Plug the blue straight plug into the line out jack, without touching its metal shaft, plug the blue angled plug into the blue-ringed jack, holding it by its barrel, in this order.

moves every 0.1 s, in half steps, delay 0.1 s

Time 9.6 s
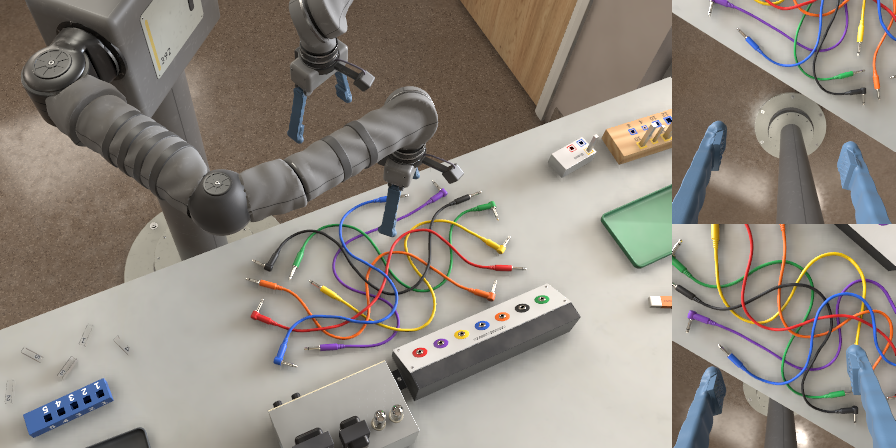C561 R530809433503600497468498405108e458741390 L491784464500600500433500426089e518711542

R492602596505448474460 L428580541500482500460
R492614606503442470460e494588498 L426582543500482500460
R492616604501442468460e494590504 L431576539500482500460
R492612596499446470460e496576508 L439566534500484502460
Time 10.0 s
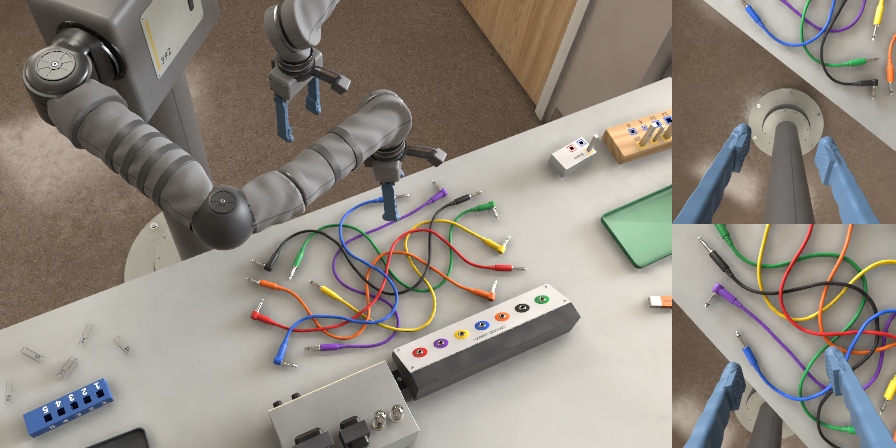C561 R529826448518598501497502400073e457753390 L480796470501600500440500420044e520718542

R493602578499454474460e500552510 L451552526500488502482
R494590560499464480480e504532512 L463540521500492502500
R496574540499476486500e509514514 L476524513
R495558526
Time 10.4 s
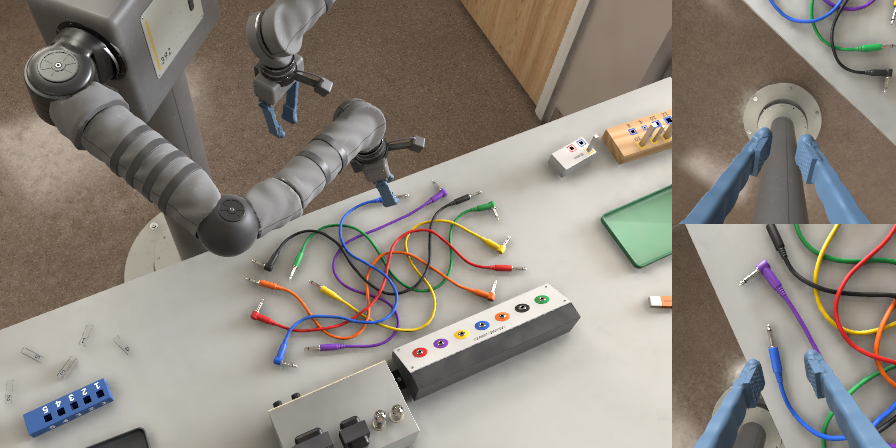C561 R528841459529596506519500402026e458760393 L473804474500600500445500416026e521723540

R497536514 L496504502500498500500
hold
hold
R500502500
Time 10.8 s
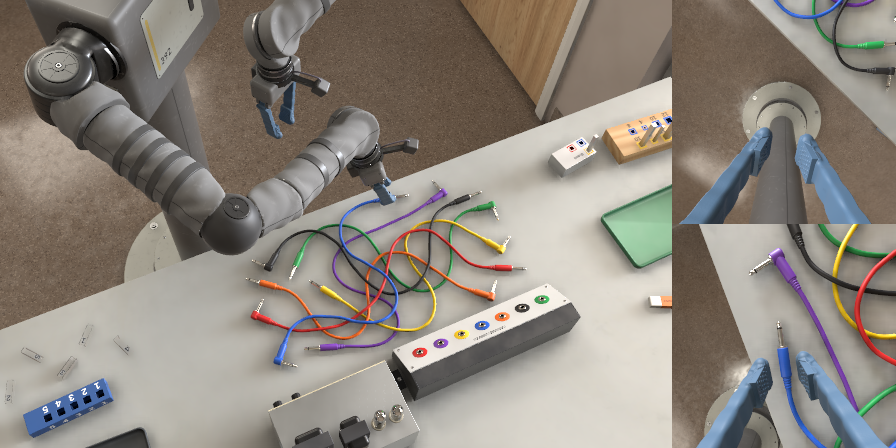C561 R528846461530595506522500402026e458761394 L472804474500600500446500416026e521723540

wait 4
R502510500500502500500
R502520500
R502530500
R502532500500502500500
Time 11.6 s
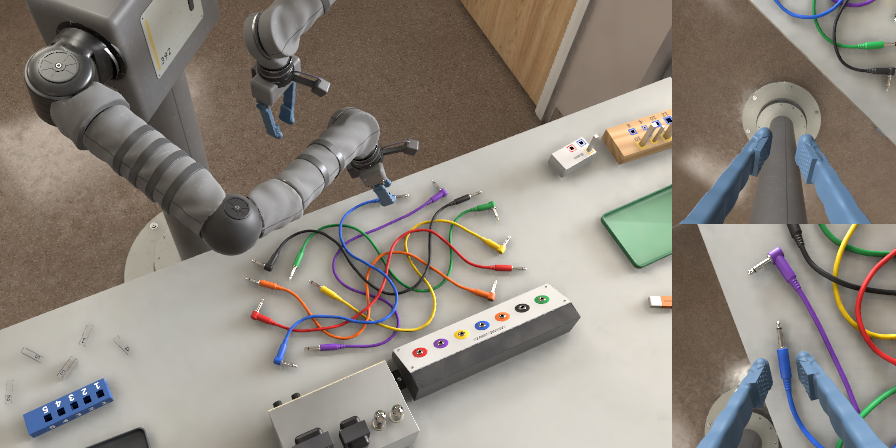C561 R528848461530595506521500402026e459763394 L472804474500600500446500416026e521723540

R500530500
R500522500
R500514500
hold
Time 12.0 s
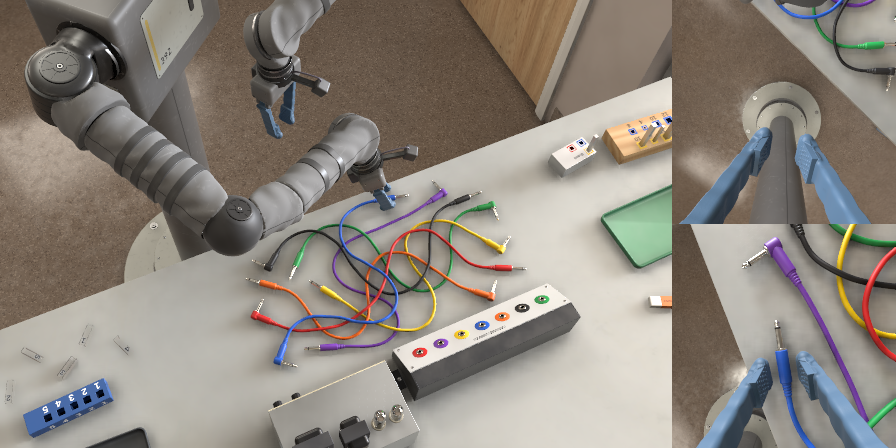C561 R528852461530595506520500402026e459765395 L472804474500600500446500416026e521723540

R500504500500500500474
hold
hold
hold
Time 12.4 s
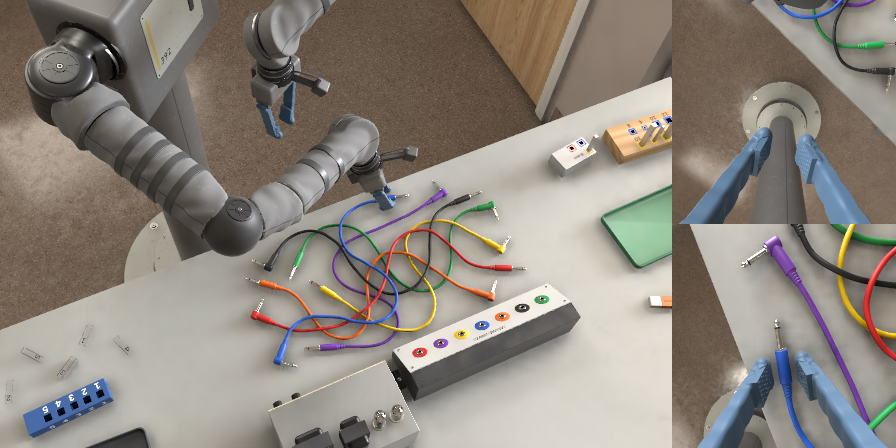C561 R528852461530595506520500402012e459765395 L472804474500600500446500416026e521723540

hold
hold
hold
hold
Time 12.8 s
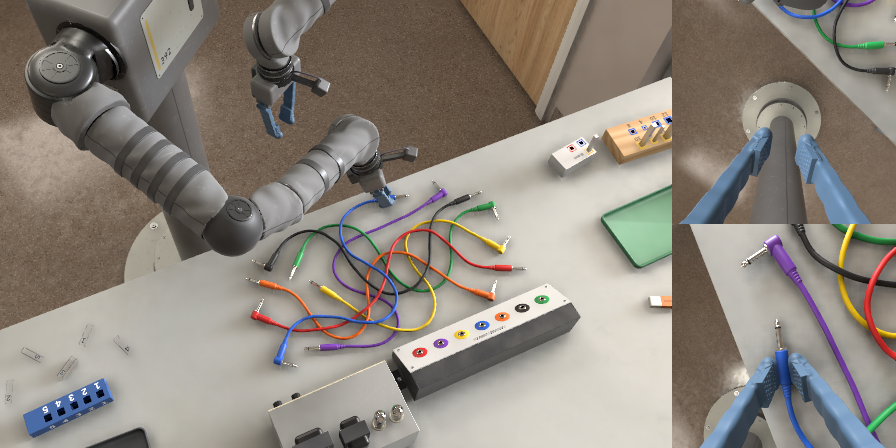C561 R528852461530595506520500402011e459765395 L472804474500600500446500416026e521723540

R500500498
R498484490
R493462478500502500500
R489432462500512502500
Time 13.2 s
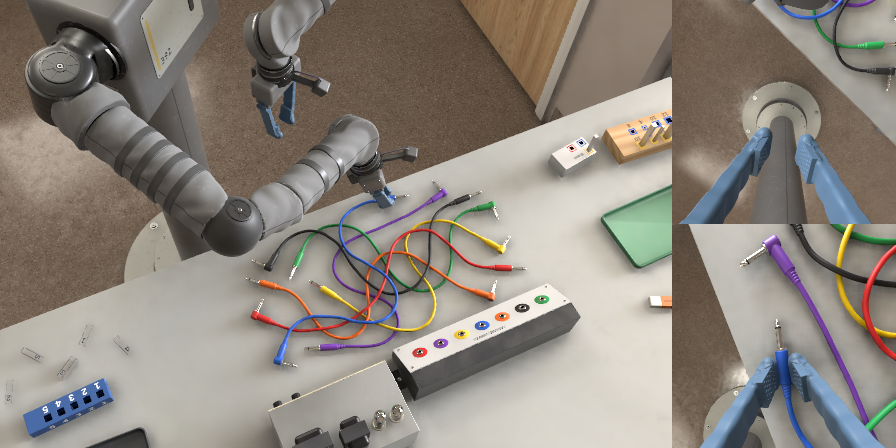C561 R528851460530595506520500402011e458764394 L472804474500600500446500416026e521723540

R482412447502526506500
R471408425502542508500
R460416403502554510500
R449438386500562508500e444460438
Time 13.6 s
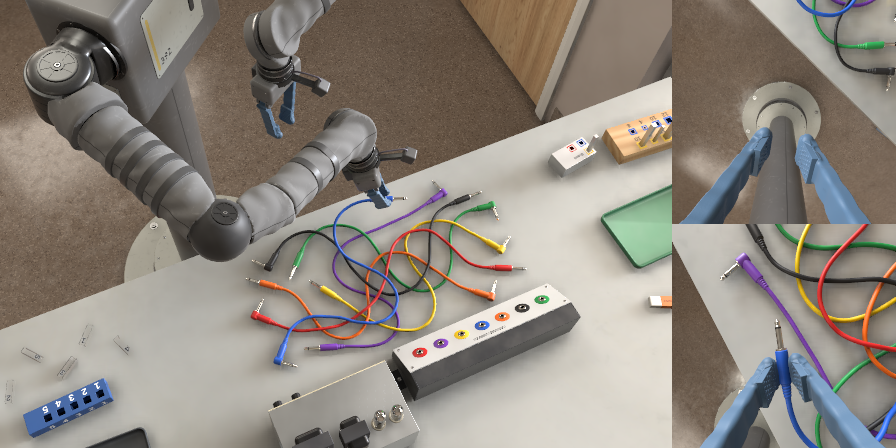C561 R524837450529596502502501400011e453755386 L472804474500600500446500416026e521723540

R443462374500564508500e435476436
R437486370498566508500
R437498366498566506500
R435504366498566504500
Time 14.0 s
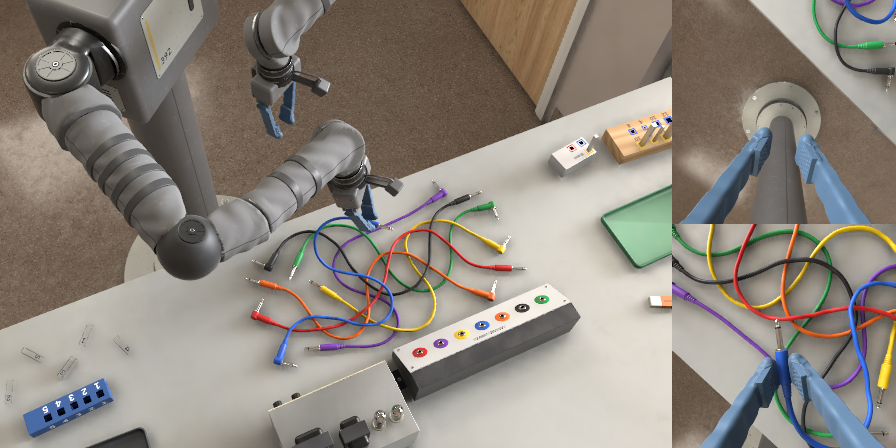C561 R515832430524597493467501406011e442752376 L472804474500600500446500416026e521723540

R437506364496566502500
R435506364496566500500
R437506364494566500500
R437506366494566498500
